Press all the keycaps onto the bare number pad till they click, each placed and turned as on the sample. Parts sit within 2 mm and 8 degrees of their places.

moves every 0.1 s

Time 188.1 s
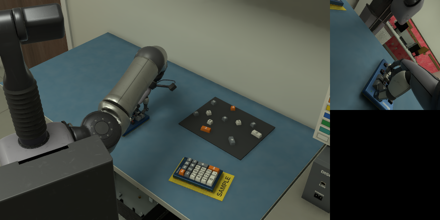C538 R479739540491599490432487428025t513514592i513565592m505536562r492534555e491657503

R525487494501515499500t499493500i500499500
R533491492502520499500t500504498i500499500
R539496491502523498500t501507498
R542499491501525498500t501507498
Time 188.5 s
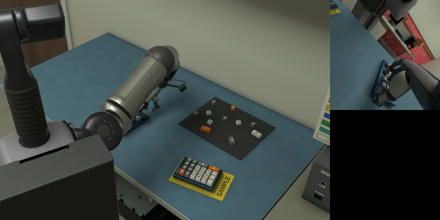C538 R488736539491599494420489441027t513511592i513564591m505536562r492534555e499654498

R543500491501526498500
R542500491501526498500
R542499491501526497500
R542499491501526497500
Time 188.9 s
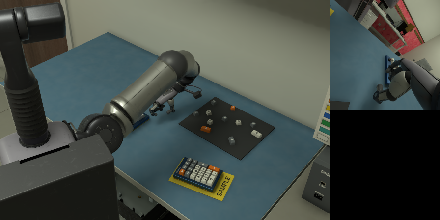C538 R502736537491600497407491465023t514515590i513564591m505536562r492534555e507654491

R543500491500526497500e508495489
R543500491500526497500e504495493
R543500492500526497500e501496497
R543499492500526497500e501498497
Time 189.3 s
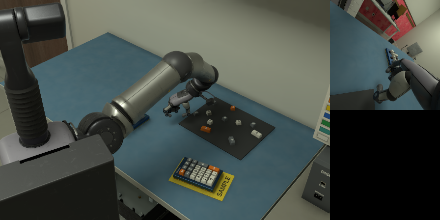C538 R515736534494600499400494493023t514515590i513564591m505536562r492534555e510652488

R543499492500526496500e501500499
R543499492500526496500e503502498
R543501492500525496500e505506498
R542504492500525497500e506511499
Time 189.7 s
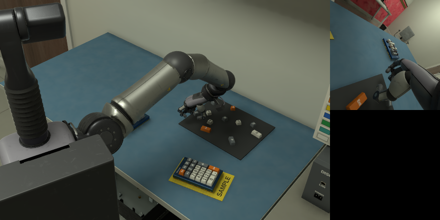C538 R529736533497600501402497521023t514515590i513564591m505536562r492534555e510652487

R537509493499522497500e507515499
R530511494499519498500e508516498
R521511496499513498500
R513510497500508499500
